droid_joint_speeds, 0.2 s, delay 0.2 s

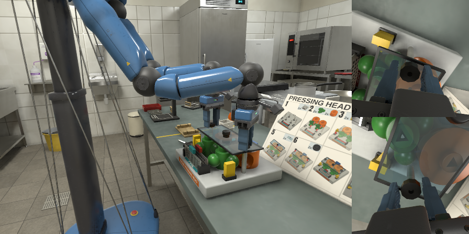R joints 13 26 73 0 -100 -156, 580 -333 930, 0 0 -100, 60 80 0, 39. L joints -36 32 65 0 -97 154, 515 -106 932, 0 0 -100, 88 47 0, 39. Torso joints 781. Base. Camera 340 -941 1208, 3 96 -28, 100 -4 -3

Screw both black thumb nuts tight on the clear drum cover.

[0.00, 0.00, 0.00, 0.00, 0.00, 0.00, 0.77, 0.00, 0.00, 0.00, 0.00, 0.00, 0.00, 0.77, 0.000, 0.000, 0.000, 0.00]
